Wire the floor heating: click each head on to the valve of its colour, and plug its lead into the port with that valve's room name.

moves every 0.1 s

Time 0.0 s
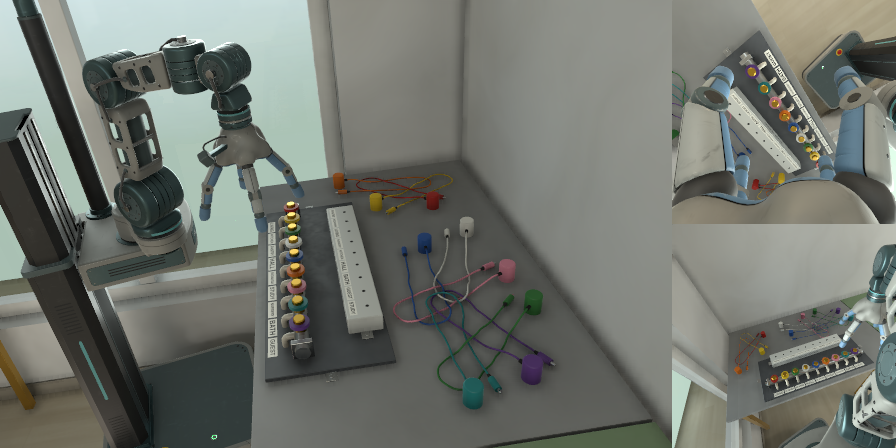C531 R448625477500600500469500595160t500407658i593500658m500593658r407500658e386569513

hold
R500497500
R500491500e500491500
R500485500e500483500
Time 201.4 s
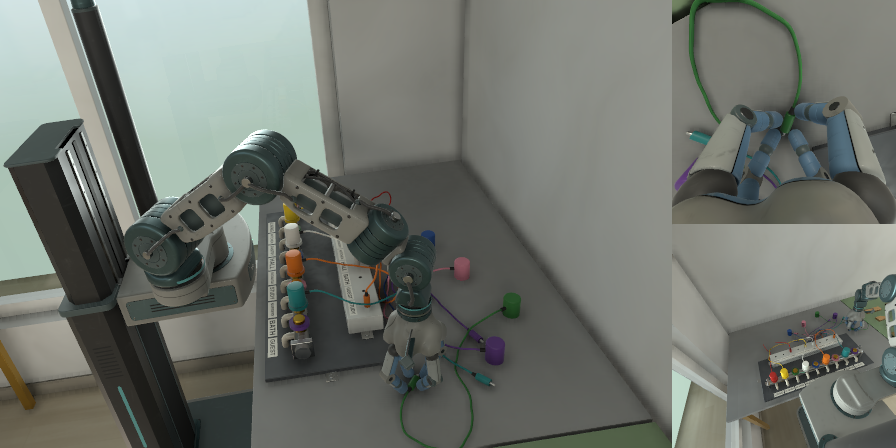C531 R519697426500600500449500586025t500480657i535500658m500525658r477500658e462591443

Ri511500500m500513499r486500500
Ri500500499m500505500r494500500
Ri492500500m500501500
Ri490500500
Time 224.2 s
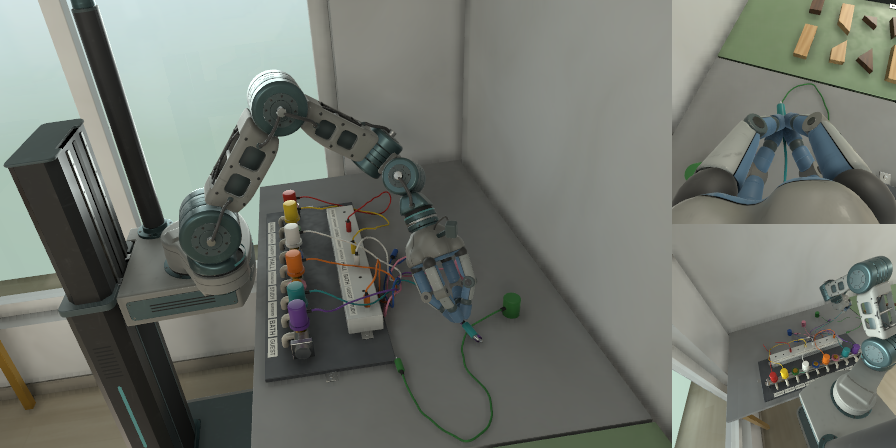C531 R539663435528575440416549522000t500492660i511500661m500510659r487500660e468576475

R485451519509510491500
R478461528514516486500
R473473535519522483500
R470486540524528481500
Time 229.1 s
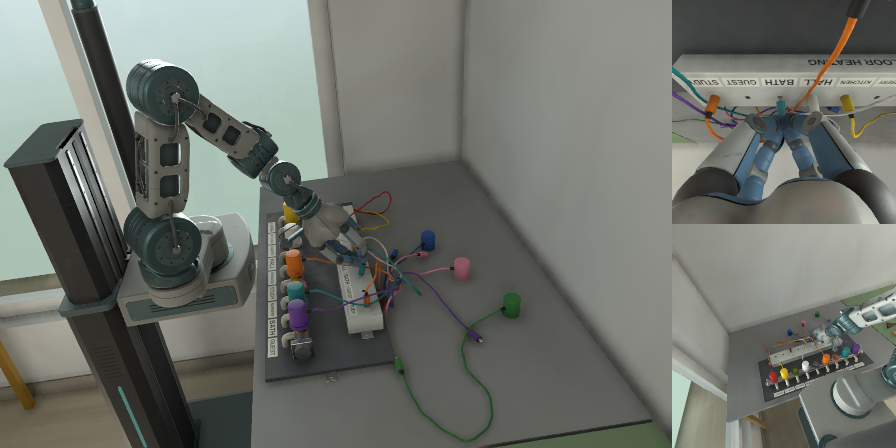C531 R496675497552585506552463577000t500492660i511500661m500510659r487500660e422565469

R500497499499500517500
R500497499498500519500
R500497499498500519500
R500498499498500519500
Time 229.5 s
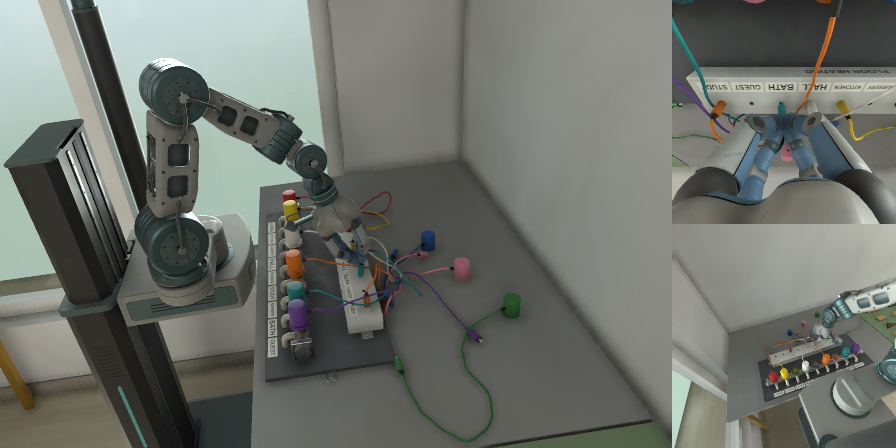C531 R495674496528596503560480577000t500492660i511500661m500510659r487500660e427565468

R500499498498500518500
R500500498499500515500
R500500499499500509500
hold
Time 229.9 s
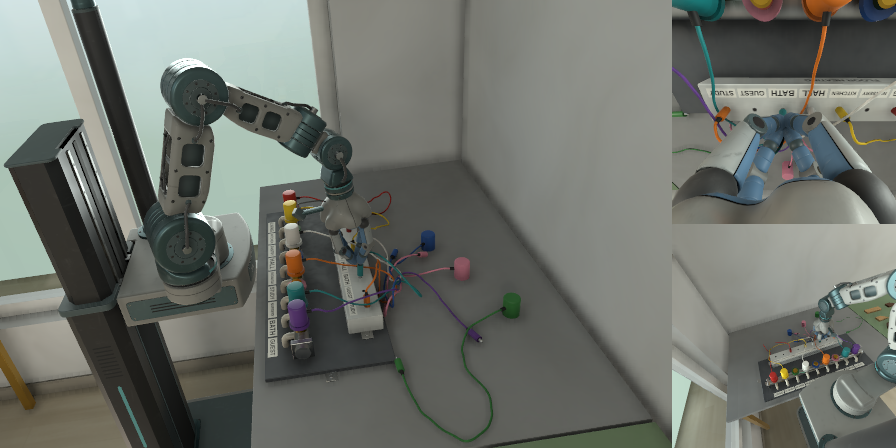C531 R495673496511599501562493578000t500492660i511500661m500510659r487500660e435566469

hold
hold
hold
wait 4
R501504500
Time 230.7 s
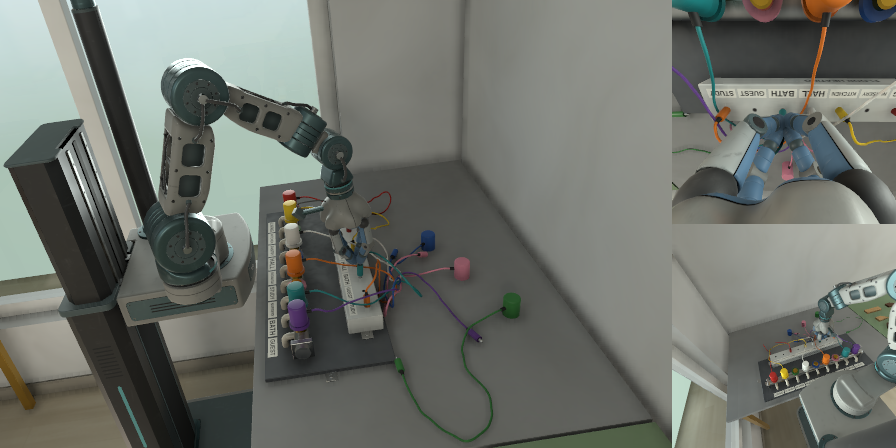C531 R495674496511599501562493578000t500492660i511500661m500510659r487500660e435566469

R501508500
R501511500
R499513500
R499514499
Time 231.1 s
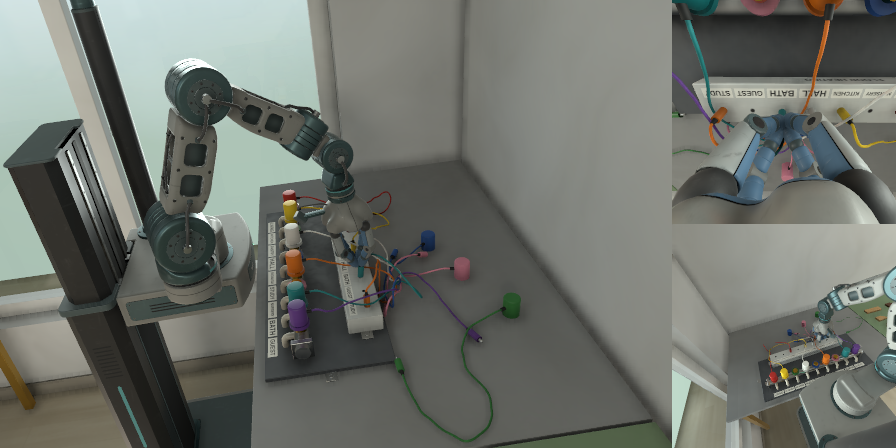C531 R496676496512599501562492578000t500492660i511500661m500509659r488500659e437567470

R498515499
hold
hold
R499512499500500502500
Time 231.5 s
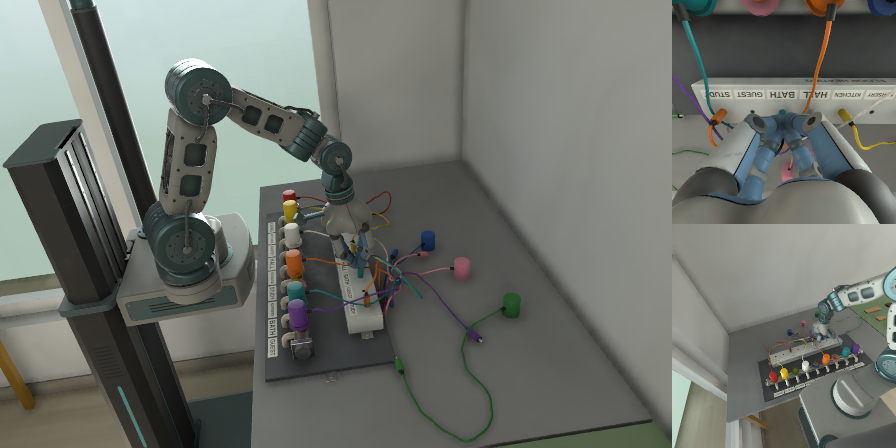C531 R495676496512599501562491578000t500492660i511500661m500509658r488500659e437567470

hold
hold
hold
hold
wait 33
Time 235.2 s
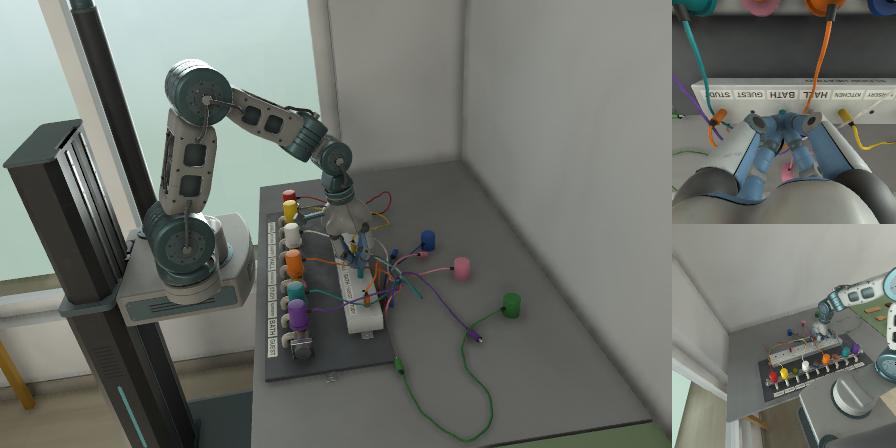C531 R495676496512599501562491578000t500492660i511500661m500509658r488500659e437567470

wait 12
R499510500t500507496i489500493m500493496r509500495
R499507500t500493498i503500496m500507499r496500498
R499504500t500478499i519500498m500522500r481500499
R500500500t500477499i524500498m500527501r476500500
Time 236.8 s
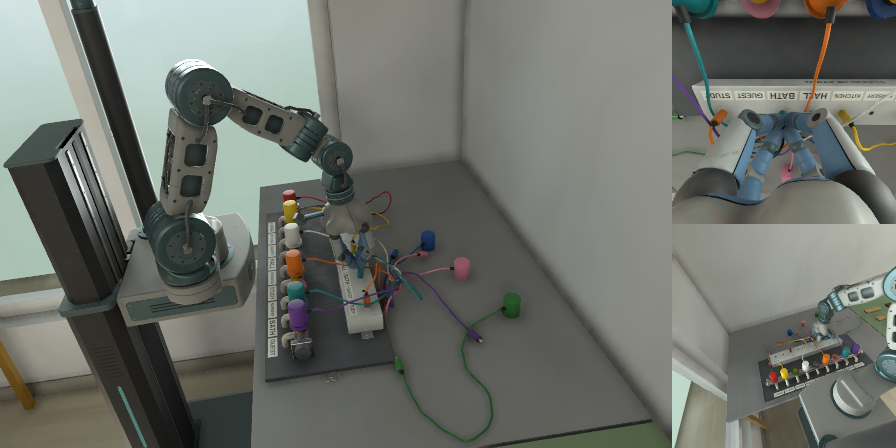C531 R495677496511599501562492578010t500485658i516500658m500514657r484500657e437567470

R501493500t500479499m500527500r476500499
R502485499500502500500m500513499r488500499
R507475497501506500500m500504500r496500500
R515468495501512501500
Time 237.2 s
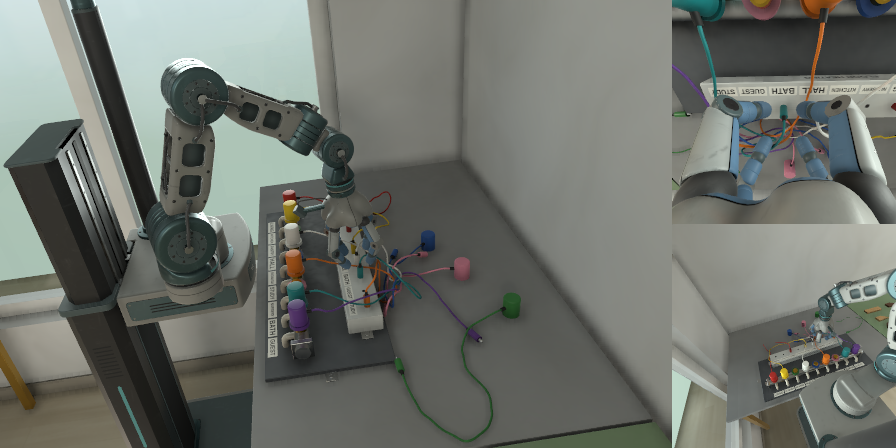C531 R496671495511599501565492575054t500464657i536500658m500537657r462500657e435566469

R523469492502520501500r501500500
R530475490503529501500r501500500
R534486488503536502500
R536495487503540502500
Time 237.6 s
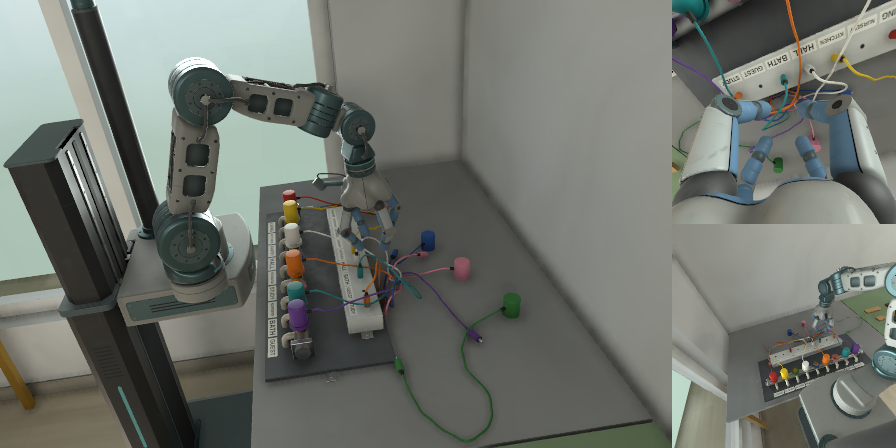C531 R508660491509600501589492544054t500464657i536500658m500537658r463500657e440566468

R536500487503542502500
R536500487503543501500
R536500487503543501500e531512501
R536501488502543501500e530515501
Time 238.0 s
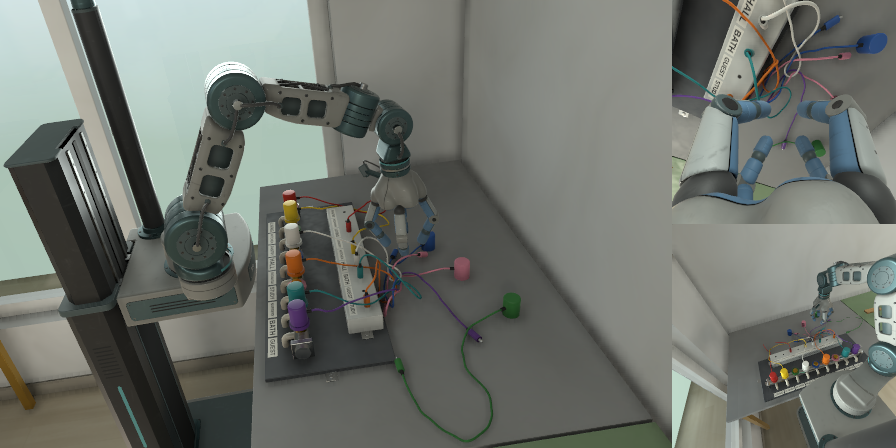C531 R523659486506600501598494483054t500464657i536500658m500537658r463500657e453571469

R535501487502543501500
R536501487502542501500
R536500488502542501500
R536500488501543501500
